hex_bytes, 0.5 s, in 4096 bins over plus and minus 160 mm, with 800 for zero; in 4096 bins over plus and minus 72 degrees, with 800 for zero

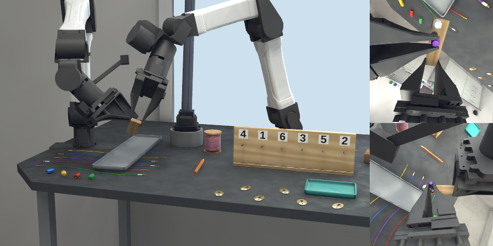R -131 259 1317, 69 72 -1, 43 -42 -80, 10. L -116 258 1259, -31 77 -56, 93 37 0, 25. Camera 398, 0 21 98, 100 0 0

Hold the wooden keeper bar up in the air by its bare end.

7A87E68167FA7F97FBE84800800800800800800CCC
